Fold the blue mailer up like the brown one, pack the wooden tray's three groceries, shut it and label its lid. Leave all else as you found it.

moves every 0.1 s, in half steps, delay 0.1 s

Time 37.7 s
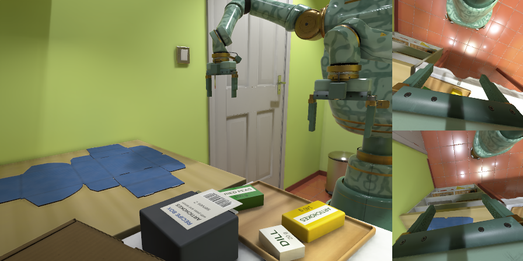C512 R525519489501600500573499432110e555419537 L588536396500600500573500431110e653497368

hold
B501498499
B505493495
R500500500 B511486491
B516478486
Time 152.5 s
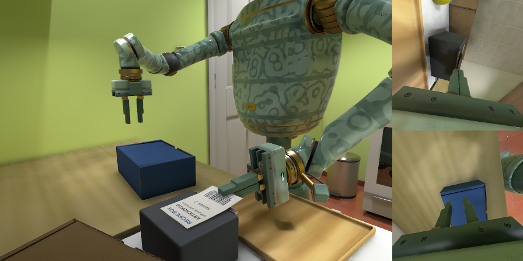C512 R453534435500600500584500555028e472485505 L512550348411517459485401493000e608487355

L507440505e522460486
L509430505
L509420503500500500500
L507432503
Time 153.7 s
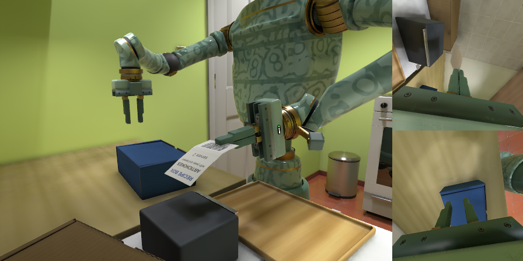C512 R453534435500600500584500555028e472485505 L508531359410517460484401493000e608481353

L446500599500504500500e429546513
L447502601500506500500
L446500599
L446498597500504500500
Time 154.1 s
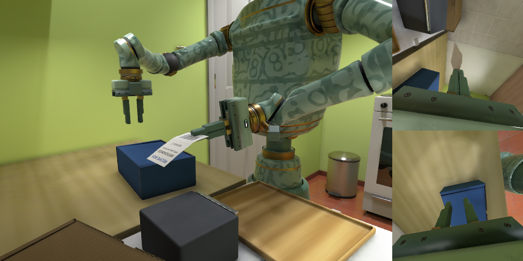C512 R453534435500600500584500555028e472485505 L497531380409517463484401494000e594492357

L446500599500506500500e425548538
L446500597500506500500e422542544
L446500597500504500500e425542550
L446498599502504500500e428540558
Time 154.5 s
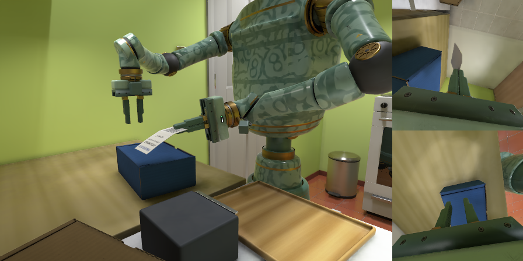C512 R453534435500600500584500555028e472485505 L485531400407517466484401495000e578502367

L448500599500506500500e431536563
L451500592e437530562
L471500559
L489498524502502500500
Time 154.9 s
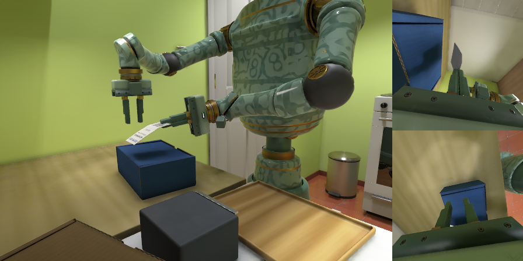C512 R453534435500600500584500555028e472485505 L474531420407517469484401495000e565508379

hold
hold
hold
hold
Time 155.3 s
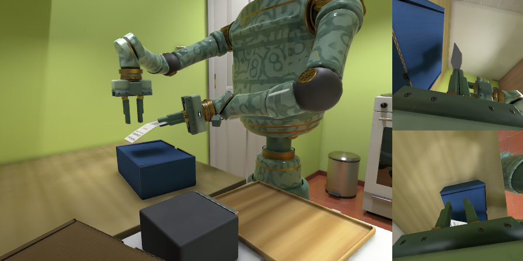C512 R453534435500600500584500555028e472485505 L474531421406517469484401495000e565508378

R521506462 L502524502
R541514425 L507546505
R553520407 L511552506
R549526412 L511546508
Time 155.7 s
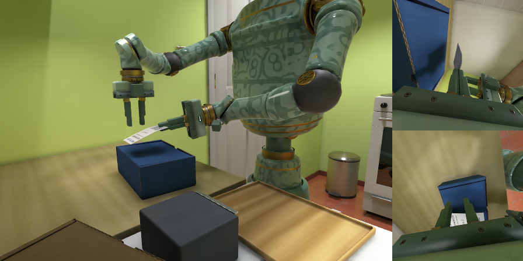C512 R458536426500600501584500555028e478484493 L475537421406517469484401495000e566511381

R538552433 L512538510
R526574456 L511532508
R515570478 L507524505e499504504
R507546491 L502514502
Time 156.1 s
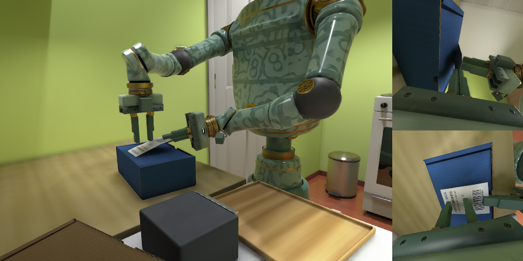C512 R465548413500600501584499554028e488486481 L477545423406517469484401495000e567513383

R502524498
L496492501
hold
hold
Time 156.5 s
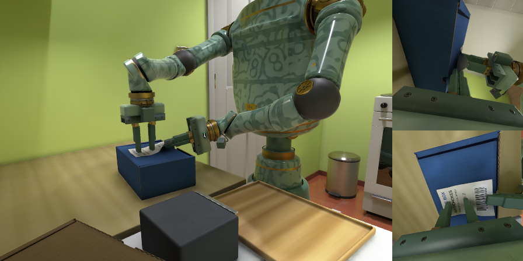C512 R465550413500600501584499555029e489486480 L477547423407519469482402493000e567513383

L496480501496502503513
L496474501
L496476503
L504492501
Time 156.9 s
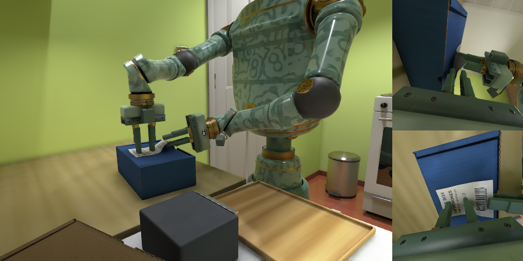C512 R465551413500600500584500555028e489486480 L477544423406518470483402494013e567513382

L523496507
L544496509500500500527
L554490494500500498500
L552484468501500494500e541484461
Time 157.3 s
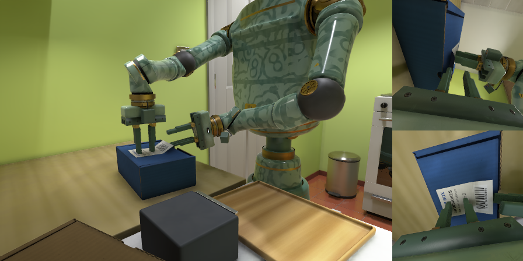C512 R465551413499600500584501555028e489487480 L483543425406518470483402494040e572514380

L548480442502500490500e544464443
R500504500 L545476426504500487500e550452432
R505488503 L546474418504500487500e556444431
R511474508 L544472418504498487500e559436434
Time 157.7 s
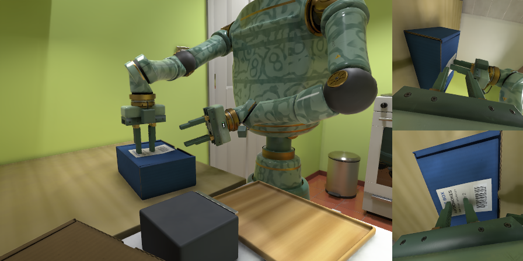C512 R465551413499600500584501554028e488487481 L494539412408526471475403493040e583505367

R536476525 L546470418504498487500e562430440
R559494540 L546470420504500487500e567424447
R548518533 L546472420506500487500e572422455
R522528513 L543474425504500487500e570426465
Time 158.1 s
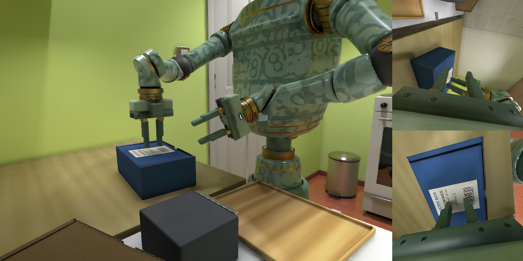C512 R473548418499600500584501555028e484492490 L503533395411536471466407490040e597489356

R507524503 L529484451503500491500e546452481
L509494482
hold
hold
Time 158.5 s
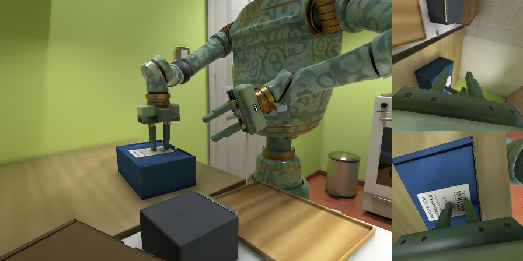C512 R475551419499600500584501555028e485494491 L508530387413540472461409488040e603482353

hold
R500464510
R497428523500500500532
R491420548
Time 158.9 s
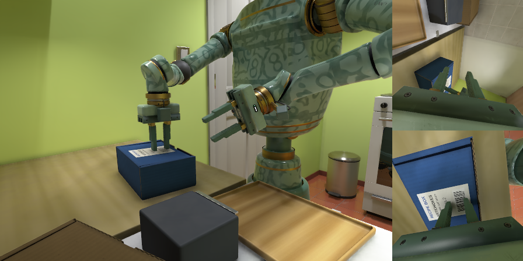C512 R475547420499600500584500555028e481492493 L508530386413540472461409488040e603483353

R489436573
R485448587
R485454589
R485456589
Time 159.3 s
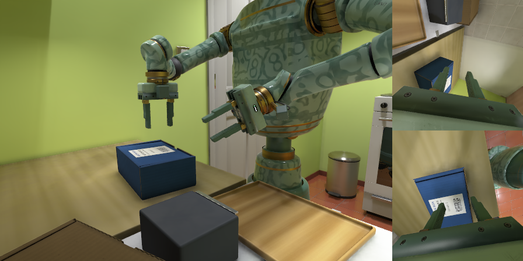C512 R472534435499600500584501555060e472488509 L508530387413540472461409488040e603483353

R489458585
R492472556
R497490523
hold
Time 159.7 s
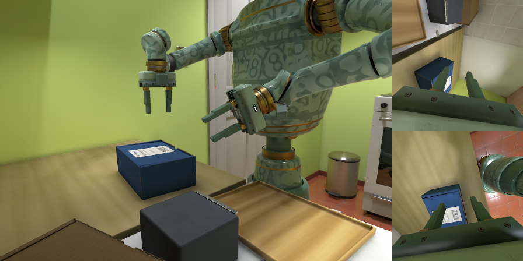C512 R470527449499600500584501554060e467484520 L508530387413540472461409488040e603483353

hold
hold
hold
hold
